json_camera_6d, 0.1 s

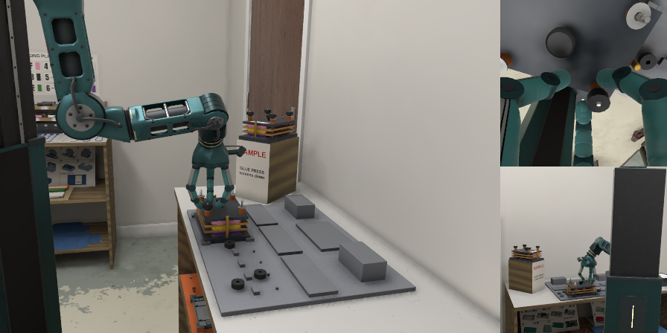R -101 87 999, -4 97 23, 9 24 -97, 33, tips 0 -24 152, 21 12 153, -23 13 153. Base. Camera 425, 3 -97 -24
{"arm": {"position": [-0.101, 0.087, 0.999], "rotation": [0.995, 0.013, 0.101, 0.095, 0.236, -0.967], "gripper": 0.033, "thumb": [0.000, -0.024, 0.152], "index": [0.021, 0.012, 0.153], "middle": [-0.023, 0.013, 0.153]}, "base": [0.000, 0.000, 0.000]}

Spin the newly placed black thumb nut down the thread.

{"arm": {"position": [-0.116, 0.086, 1.000], "rotation": [0.995, 0.013, 0.100, 0.094, 0.239, -0.966], "gripper": 0.030, "thumb": [0.000, -0.025, 0.152], "index": [0.021, 0.012, 0.153], "middle": [-0.018, 0.010, 0.151]}, "base": [0.000, 0.000, 0.000]}
